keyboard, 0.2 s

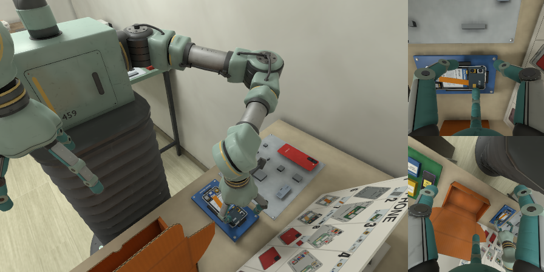R -273 310 254, 0 100 0, 75 0 67, 142, tips 0 -82 147, 71 41 147, -71 41 147. L 77 568 338, 12 99 10, 94 -8 -32, 73, tips 0 45 146, 39 -22 146, -39 -22 147. Base. Camera 608, -3 66 75, 100 4 0

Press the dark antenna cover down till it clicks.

L> f3 s1
